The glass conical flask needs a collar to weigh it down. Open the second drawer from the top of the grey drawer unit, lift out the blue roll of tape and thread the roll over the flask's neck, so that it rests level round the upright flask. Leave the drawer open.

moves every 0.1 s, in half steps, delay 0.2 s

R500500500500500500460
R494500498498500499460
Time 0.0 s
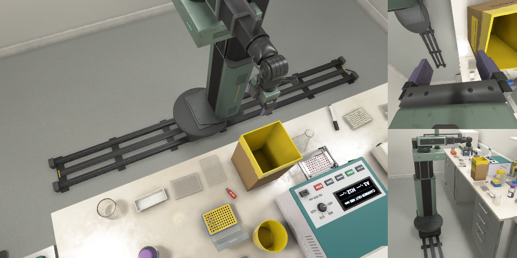C564 R564704375500600500539500408094e554655398

R482500494497500498460
R461500489492500497500
R440500483488500496460
R422498477486500495461
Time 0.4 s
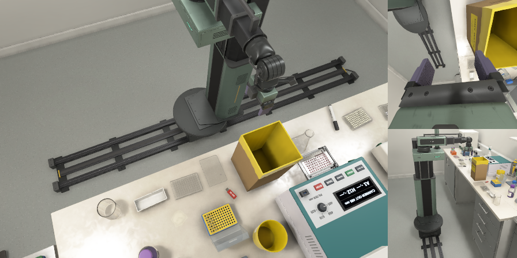C564 R561704374501600498539498408080e552655398

R409496472482500494500
R400496471480500493500
R399494472480500493500
R400492471480500493500
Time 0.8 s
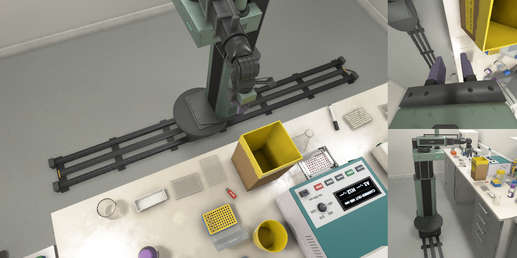C564 R543703369506599486538485409034e537655400

R400492471480502493500
R400490471479502495500
R400488471479500495500
R400486471480500493500
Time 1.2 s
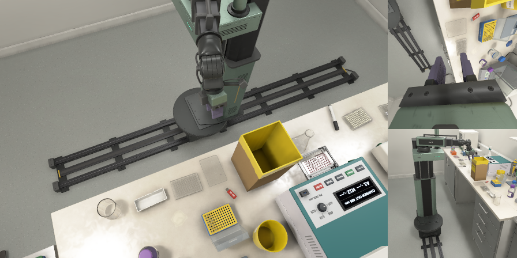C564 R521701362512595472536470412034e516655401

R398486469480500493500
R398484469480500493500
R400484471480502493500
R400482471480502493500
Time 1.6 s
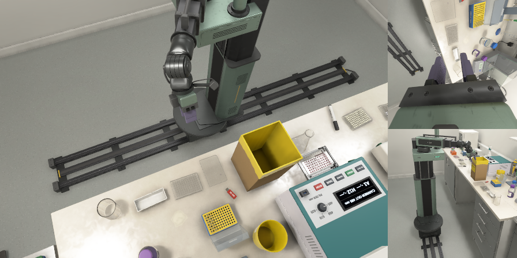C564 R498698355518589458534454418034e496655400

R400480471480500493500
R400480471480500493500
R400478471480502493500
R400478471480502493500
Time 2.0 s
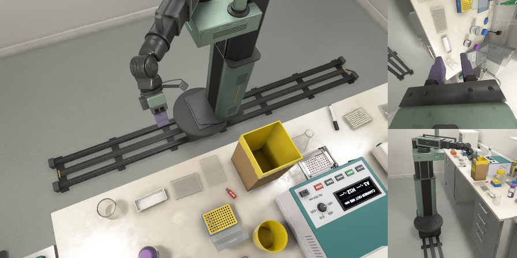C564 R476694349524581446531441426034e476655399

R400476471482500494500
R400476471480500493500
R400476471480502493500
R407476474482502494500
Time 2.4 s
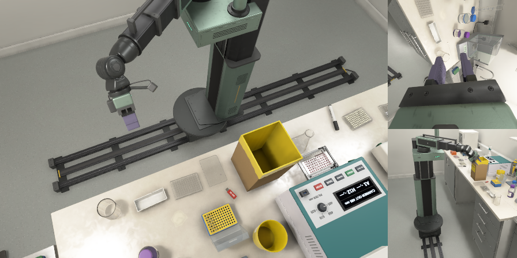C564 R453689342528570435527429435034e455655396

R418476477484500495500
R439480482488500496500
R461488489492502497500
R479494495
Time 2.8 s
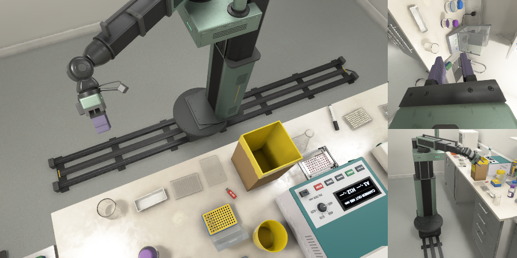C564 R434684336531560426523420445034e435655393

R494498498497500500500
hold
hold
hold
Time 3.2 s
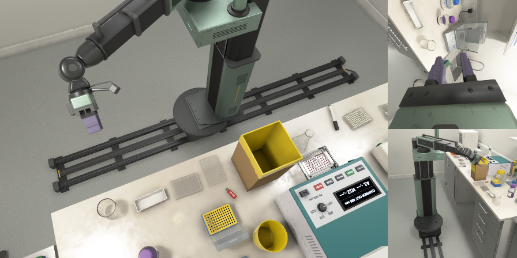C564 R430683335531558424522418447034e430655392

R500502500
R500508500
R500514500e500514500
R500520500e500520500
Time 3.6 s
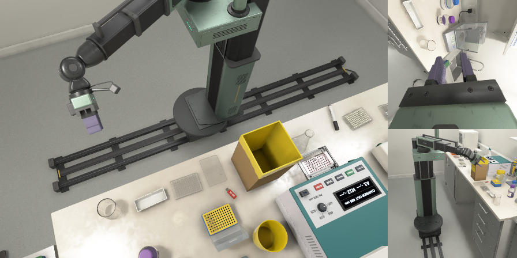C564 R430683335531557424522418447034e430655392

R500526500e500526500
R500532500e500532500
R501538498e500538500
R501544498e500540497
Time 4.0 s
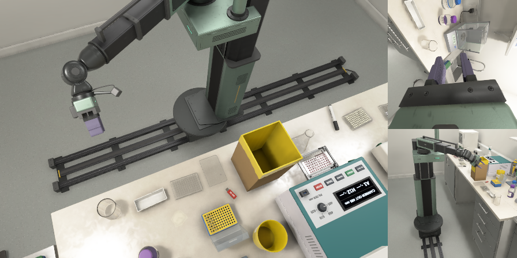C564 R430688335531557424522418447034e430659392

R500550500e500542497
R500554500e500542497
R500554500e500542497
R500552500e500542497
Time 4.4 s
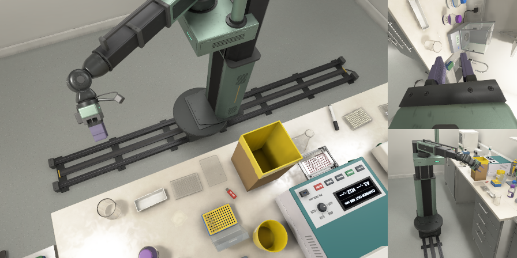C564 R430698335531558425523419446034e430668392

R500548500e500542500
R500550500e500542500
R500550500497500498500e500542500
R500548500e500542500
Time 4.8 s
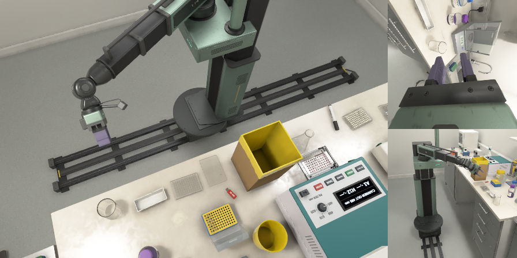C564 R430708335531559425523419446034e430678392

R500552500e500542500
R500552500e500542500
R500548500e500542500
R499548502e500542500
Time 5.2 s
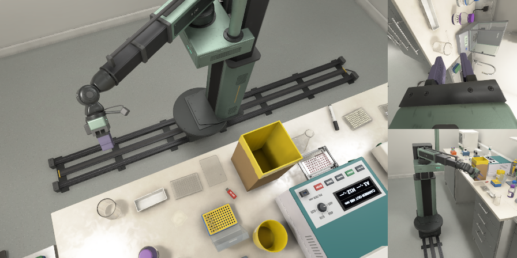C564 R430718335531559425522419445034e430688391

R500550500e500542500
R500550500e501542498
R500552500e501542498
R500548500e500542500
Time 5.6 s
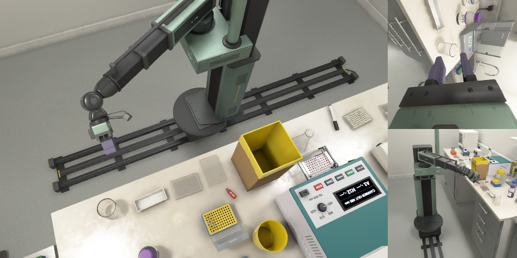C564 R430728335531559425522419446034e430698392

R500548500e500542500
R500550500e500542500
R500550500e501542498
R500550500e500542500
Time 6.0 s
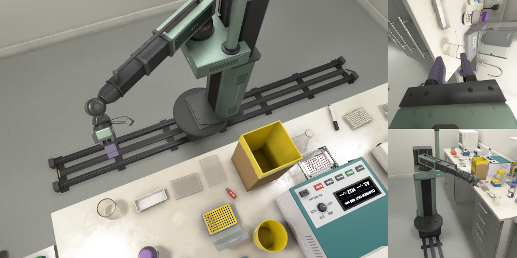C564 R430738335531559425522419446034e430708392

R500550500e500542500
R500550500e500542500
R500548500e500542500
R500550500e500542500
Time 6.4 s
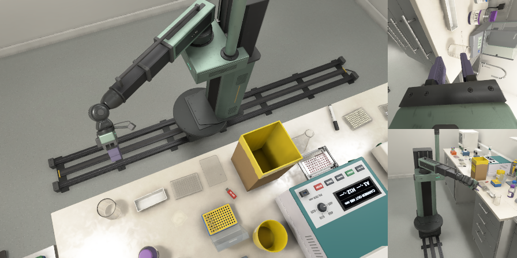C564 R430748335531559425522419446034e430718391

R500550500e500542500
R500550500e500542500
R500550500e500542500
R500550500e500542500
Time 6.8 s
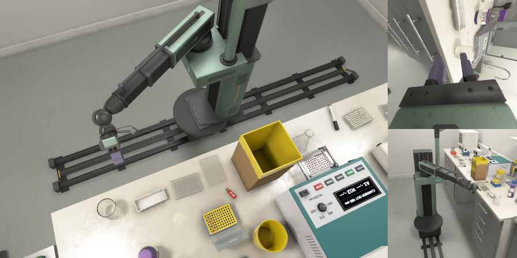C564 R430758335531559425522419446034e430728391

R500550500e500542500
R500550500e500542500
R500548500e500542500
R500548500e500542500
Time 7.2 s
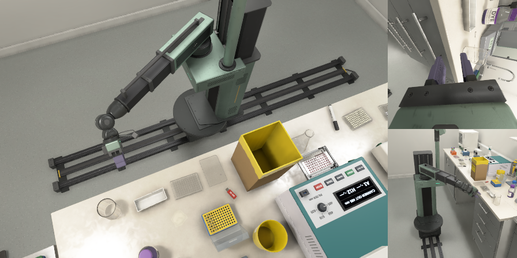C564 R430768335531559425522419446034e430738391

R500546500e500542500
R500540500e500542503
R500532500e500536503
R500522500e499524502
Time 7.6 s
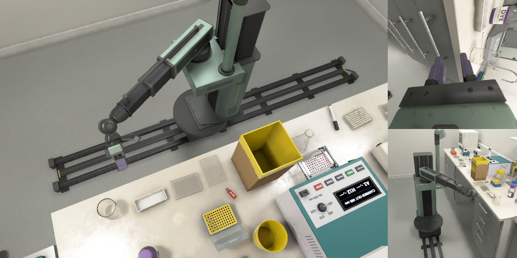C564 R430778335531558425522419446034e430748392

R500514500e500514500
R500508500e500508500
R500504500
hold
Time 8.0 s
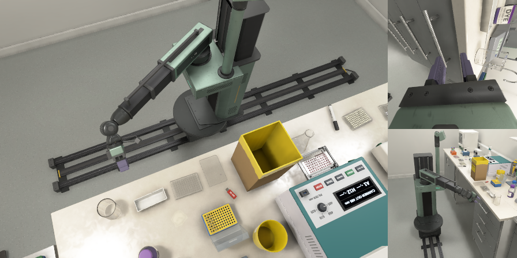C564 R430782335531557424522418447034e430754392

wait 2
R500508500e500508500
R500520500e500520500
R500530500e500530500
R500538500e500536500
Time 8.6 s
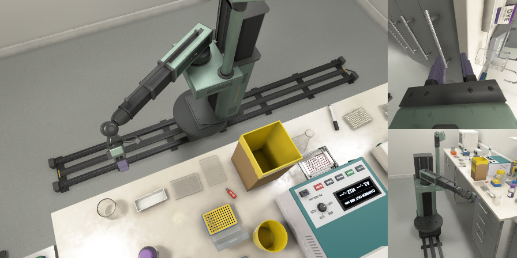C564 R430784335531557424522418447034e430755392

R500546500e501542498
R500554500e502544497
R500556500e501542496
R500552500e501542498
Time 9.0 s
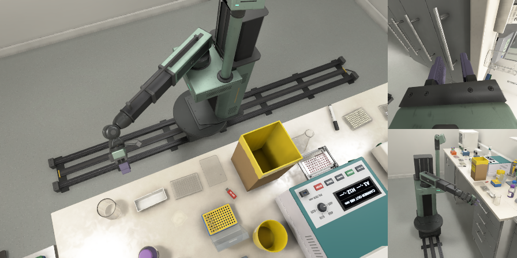C564 R430793335531558425522418446034e430763392

R500550500e500542500
R500550500e500542500
R500548500e500542500
R500552500e500542500
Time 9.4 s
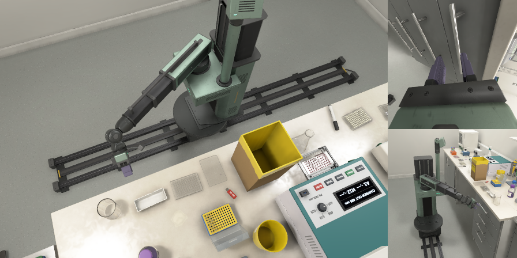C564 R430803335531559425522419446034e430773391

R500552500e500542500
R500548500e500542500
R500550500e500542500
R500552500e500542500
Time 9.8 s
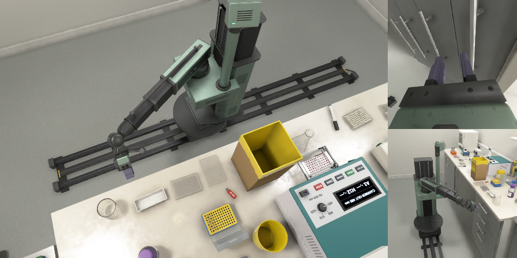C564 R430813335531559425522419446034e430783391

R500550500e500542500
R500550500e500542500
R500550500e500542500
R500548500e500542500
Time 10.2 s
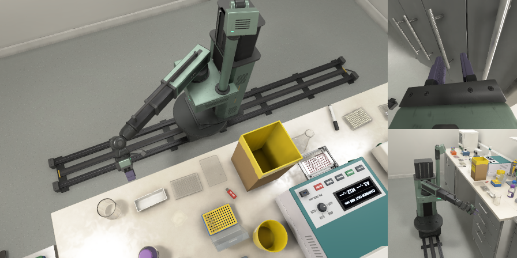C564 R430823335531559425522419446034e430793391

R500542500e499542502
R500534500e499540504
R500520500e500524503
R499508502e499508502
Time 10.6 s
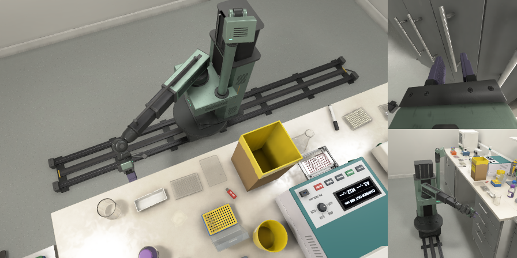C564 R430833335531558425522418447034e430803392

R499500502
hold
hold
hold
R506506489504500501500
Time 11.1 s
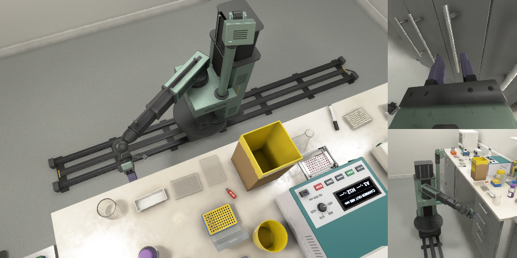C564 R430834335531557424522418447034e430806392

R509514477509500504500
R513522465515500506500
R517526457520500507500
R517528457521500508500
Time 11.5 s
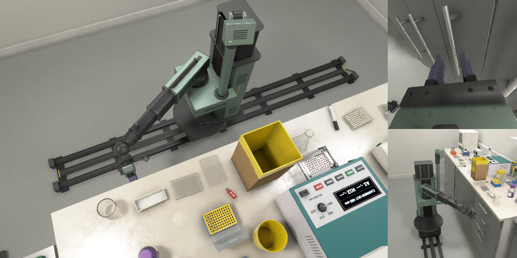C564 R431836332530561427524421443034e431806389

R512528467523500509500
R512528474523500509500
R509528477523500509500
R507522483518500509500
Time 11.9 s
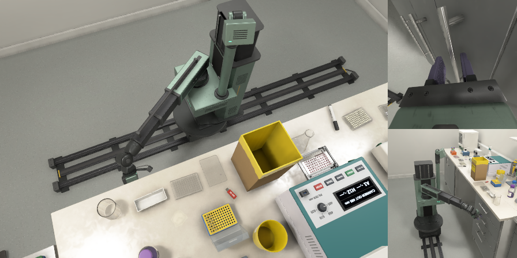C564 R435843323526575439528433431034e435806376

R506514489514500505500
R502506494508500503500
hold
hold
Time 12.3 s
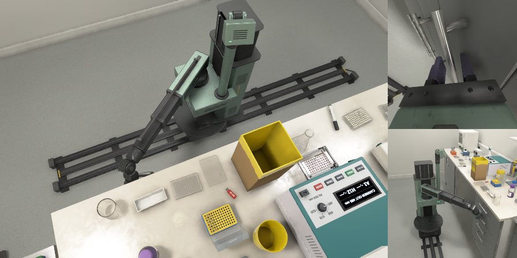C564 R436847320521583448531444423034e438806367

R500500500500500500466
hold
hold
hold
hold
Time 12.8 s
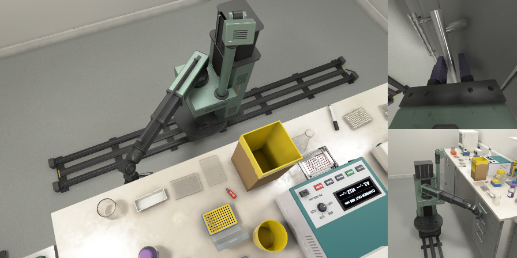C564 R436847319521583448532444423020e438806367

hold
R499500502
R498500506
R495500514
R488500533
R480500555
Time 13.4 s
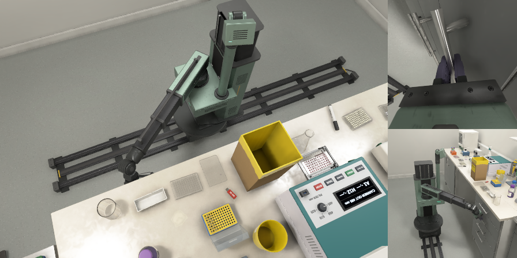C564 R436847320521583449532444423012e438806367

R470500577
R465500591
R461500596
R462500599
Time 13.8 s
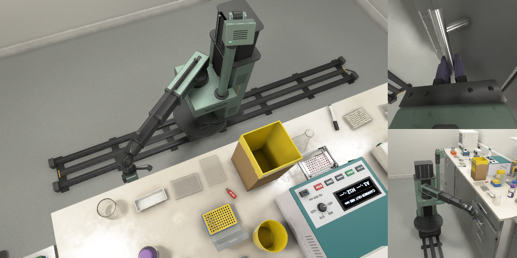C564 R431847332521583448532444423012e435806376

R461500600
R461500600
R461500596
R461500596
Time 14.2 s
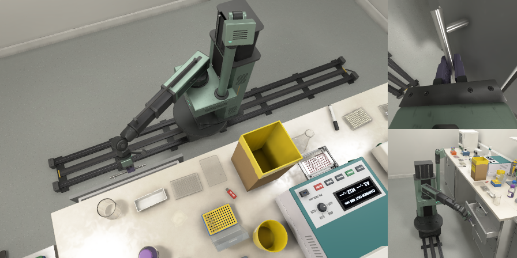C564 R422847353522583448532444424012e428806395

R461500596
R460500597
R461500596
R461500596
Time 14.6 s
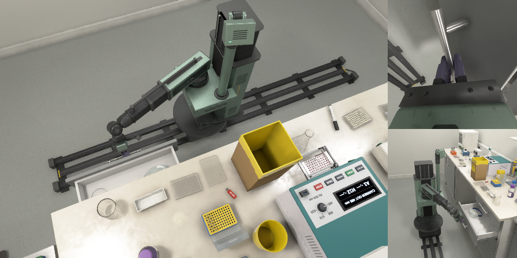C564 R414847374522583448532444423012e422806414

R461500596
R461500596
R461500596
R463500594
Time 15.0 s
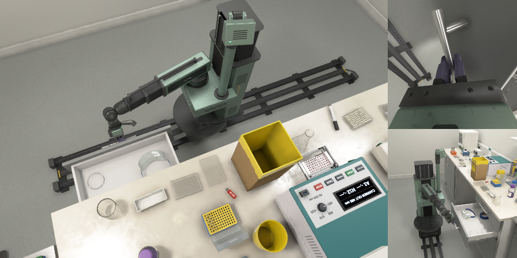C564 R405847395522583448532444423012e416806433

R464500593
R466500587
R470500575
R476500559
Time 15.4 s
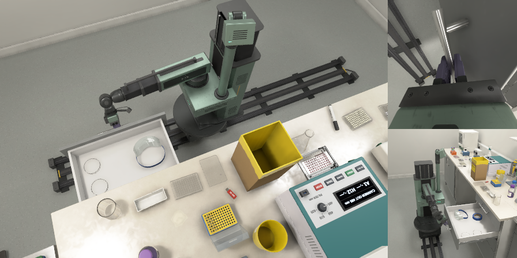C564 R396847416522583449532444423012e409806450

R483500540
R491500523
R496500509
R498500506
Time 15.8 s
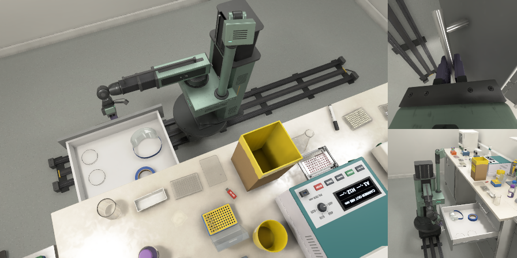C564 R392847427522583449532444423012e405806461

hold
hold
R499500502500502503528
hold
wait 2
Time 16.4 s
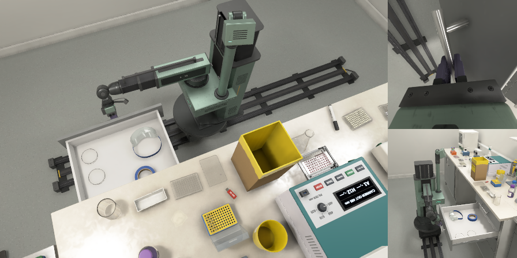C564 R391847428522583449532444423012e404806462

hold
R500500500500500500500
hold
R499496502497500498500
